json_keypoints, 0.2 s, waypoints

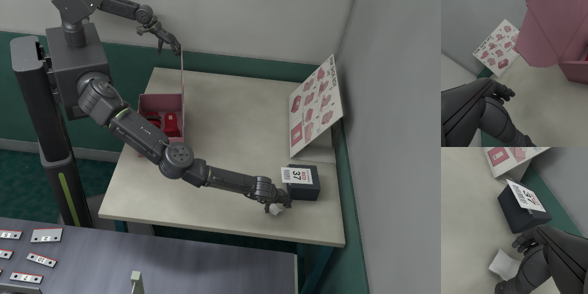R 595 -528 827, 2 -4 -100, 98 19 1, 60, tips 12 3 104, 18 76 105, 3 76 105, -11 76 102, -23 78 91. L 451 311 988, 8 -7 -99, -76 64 -11, 81, tips 13 8 104, 18 -87 105, 4 -87 105, -11 -87 102, -23 -86 87. Base. Camera 5 -1265 2045, 30 64 -71, 93 -37 6
{"right": {"points": [592.8, -523.6, 947.3, 555.7, -535.7, 826.9, 634.6, -520.1, 827.9], "thumb": [12.4, 2.9, 104.4], "index": [18.1, 75.8, 105.3], "middle": [2.9, 75.9, 105.1], "ring": [-10.8, 76.1, 102.3], "little": [-23.2, 77.6, 90.8]}, "left": {"points": [441.3, 319.1, 1107.1, 412.9, 343.2, 982.4, 489.2, 278.5, 993.1], "thumb": [12.7, 7.6, 104.2], "index": [17.9, -87.0, 105.0], "middle": [3.5, -87.1, 104.8], "ring": [-10.5, -87.0, 101.8], "little": [-23.4, -85.7, 87.0]}, "base": [0.0, 0.0, 0.000]}

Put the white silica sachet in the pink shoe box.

{"right": {"points": [592.7, -524.6, 934.3, 555.5, -536.3, 813.8, 634.6, -520.4, 814.9], "thumb": [12.4, 2.6, 104.4], "index": [18.1, 76.0, 105.3], "middle": [3.0, 76.1, 105.2], "ring": [-10.7, 76.3, 102.3], "little": [-22.9, 76.8, 90.9]}, "left": {"points": [441.2, 319.2, 1107.0, 412.9, 343.2, 982.4, 489.1, 278.7, 993.1], "thumb": [12.7, 7.7, 104.1], "index": [17.8, -86.8, 105.2], "middle": [3.5, -87.2, 104.9], "ring": [-10.4, -87.4, 102.5], "little": [-23.8, -85.7, 87.7]}, "base": [0.0, 0.1, 0.000]}
